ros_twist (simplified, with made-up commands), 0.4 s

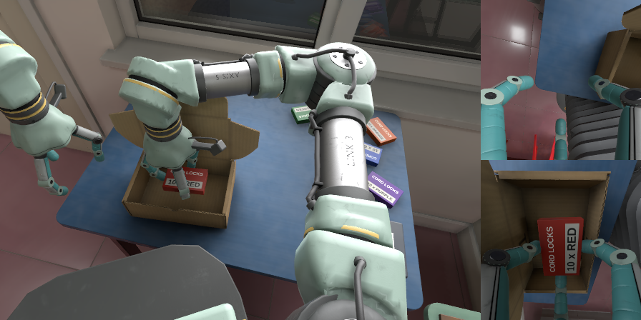R 413 -107 100, 0 0 -100, -59 81 0, 56, tips 0 -37 146, 33 19 146, -28 17 146. L 472 90 136, 0 1 -100, 23 -97 -1, 88, tips 0 52 147, 45 -26 147, -45 -26 146. Base. Camera 65 -124 620, 55 -19 -81, -29 -96 2

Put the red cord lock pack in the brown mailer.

right_twist: {linear: {x: 0.012, y: -0.002, z: -0.137}, angular: {x: 0.00, y: 0.00, z: 0.00}}
right_gripper: {position: 0.041}
right_thumb: {thumb_x: 0.000, thumb_y: 0.000, thumb_z: 0.000}
right_index: {index_x: 0.000, index_y: 0.000, index_z: 0.000}
right_middle: {middle_x: -0.003, middle_y: -0.002, middle_z: 0.001}
left_twist: {linear: {x: 0.000, y: 0.000, z: 0.000}, angular: {x: 0.00, y: 0.00, z: 0.00}}
left_gripper: {position: 0.088}
left_thumb: {thumb_x: 0.000, thumb_y: 0.000, thumb_z: 0.000}
left_index: {index_x: 0.000, index_y: 0.000, index_z: 0.000}
left_middle: {middle_x: 0.000, middle_y: 0.000, middle_z: 0.000}
cmd_vel: {linear: {x: 0.000, y: 0.000}, angular: {z: 0.000}}
